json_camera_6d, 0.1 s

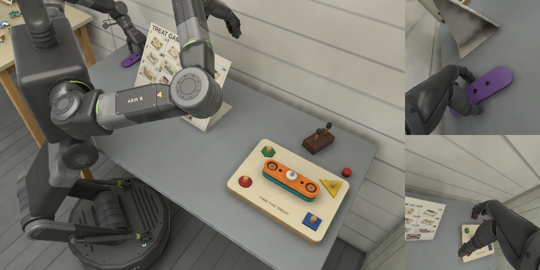R 37 -297 981, -1 65 76, 91 -31 28, 96, tips 15 -12 123, 21 106 124, 4 106 125, -13 107 122, -28 104 102. L -327 -402 1651, -1 65 76, -79 -47 39, 67, tips 15 -6 124, 24 -87 125, 7 -88 125, -10 -40 66, -22 -39 59. Base. Camera 1010, 1 -65 -76
{"right": {"position": [0.037, -0.297, 0.981], "rotation": [-0.420, -0.693, 0.586, 0.907, -0.314, 0.279], "gripper": 0.096, "thumb": [0.015, -0.012, 0.123], "index": [0.021, 0.106, 0.124], "middle": [0.004, 0.106, 0.125], "ring": [-0.013, 0.107, 0.122], "little": [-0.028, 0.104, 0.102]}, "left": {"position": [-0.327, -0.402, 1.651], "rotation": [-0.615, 0.597, -0.516, -0.789, -0.471, 0.395], "gripper": 0.067, "thumb": [0.015, -0.006, 0.124], "index": [0.024, -0.087, 0.125], "middle": [0.007, -0.088, 0.125], "ring": [-0.010, -0.040, 0.066], "little": [-0.022, -0.039, 0.059]}, "base": [0.000, 0.000, 0.000]}

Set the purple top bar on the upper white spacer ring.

{"right": {"position": [0.037, -0.297, 0.981], "rotation": [-0.420, -0.693, 0.585, 0.907, -0.314, 0.279], "gripper": 0.096, "thumb": [0.015, -0.012, 0.123], "index": [0.021, 0.106, 0.124], "middle": [0.004, 0.106, 0.125], "ring": [-0.013, 0.107, 0.122], "little": [-0.028, 0.104, 0.102]}, "left": {"position": [-0.327, -0.401, 1.651], "rotation": [-0.614, 0.597, -0.516, -0.789, -0.471, 0.394], "gripper": 0.062, "thumb": [0.015, -0.011, 0.124], "index": [0.024, -0.083, 0.125], "middle": [0.007, -0.085, 0.125], "ring": [-0.010, -0.040, 0.066], "little": [-0.021, -0.039, 0.058]}, "base": [0.000, 0.000, 0.000]}
